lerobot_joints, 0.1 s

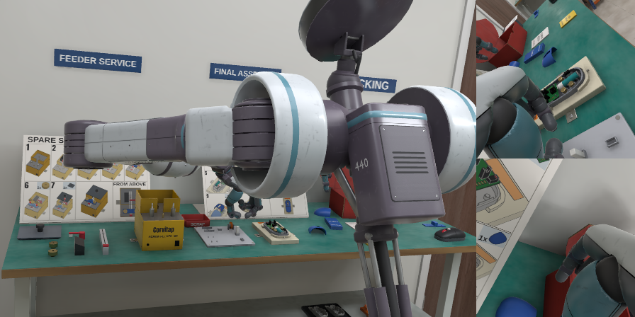R joints 120 54 -105 83 53 -70 67, 868 -479 123, -10 -18 -98, 86 -50 0, 40, tips 21 16 153, 21 100 155, 9 54 93. L joints 103 38 -91 106 81 -44 -22, 677 -40 66, 18 -2 -98, -7 100 -4, 3, tips 24 -41 134, 27 -75 136, 9 -54 93. Torso joints 437. Base. Camera -741 604 563, 90 -39 -19, -38 -92 9
{"right_j1.pos": 119.6, "right_j2.pos": 53.6, "right_j3.pos": -104.9, "right_j4.pos": 82.9, "right_j5.pos": 53.3, "right_j6.pos": -70.0, "right_j7.pos": 66.9, "right_grip.pos": 34, "right_thumb_x.pos": 21.2, "right_thumb_y.pos": 16.1, "right_thumb_z.pos": 152.9, "right_index_x.pos": 21.4, "right_index_y.pos": 99.9, "right_index_z.pos": 154.5, "right_middle_x.pos": 8.9, "right_middle_y.pos": 53.9, "right_middle_z.pos": 92.8, "left_j1.pos": 103.4, "left_j2.pos": 38.1, "left_j3.pos": -91.3, "left_j4.pos": 106.1, "left_j5.pos": 80.6, "left_j6.pos": -43.5, "left_j7.pos": -22.4, "left_grip.pos": 2, "left_thumb_x.pos": 24.0, "left_thumb_y.pos": -41.3, "left_thumb_z.pos": 133.5, "left_index_x.pos": 26.9, "left_index_y.pos": -74.9, "left_index_z.pos": 135.6, "left_middle_x.pos": 8.8, "left_middle_y.pos": -53.9, "left_middle_z.pos": 93.0, "t1.pos": 436.8, "forward.pos": 0.0, "left.pos": 0.0, "turn_left.pos": 0.0}

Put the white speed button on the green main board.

{"right_j1.pos": 119.5, "right_j2.pos": 53.6, "right_j3.pos": -104.9, "right_j4.pos": 82.8, "right_j5.pos": 53.3, "right_j6.pos": -70.0, "right_j7.pos": 66.8, "right_grip.pos": 34, "right_thumb_x.pos": 21.3, "right_thumb_y.pos": 16.7, "right_thumb_z.pos": 152.9, "right_index_x.pos": 21.2, "right_index_y.pos": 99.2, "right_index_z.pos": 154.5, "right_middle_x.pos": 8.8, "right_middle_y.pos": 54.0, "right_middle_z.pos": 92.1, "left_j1.pos": 103.4, "left_j2.pos": 39.2, "left_j3.pos": -91.1, "left_j4.pos": 105.6, "left_j5.pos": 82.3, "left_j6.pos": -43.8, "left_j7.pos": -24.6, "left_grip.pos": 2, "left_thumb_x.pos": 24.1, "left_thumb_y.pos": -40.9, "left_thumb_z.pos": 133.5, "left_index_x.pos": 26.9, "left_index_y.pos": -74.9, "left_index_z.pos": 135.6, "left_middle_x.pos": 8.8, "left_middle_y.pos": -53.9, "left_middle_z.pos": 93.1, "t1.pos": 436.6, "forward.pos": 0.1, "left.pos": 0.0, "turn_left.pos": 0.0}
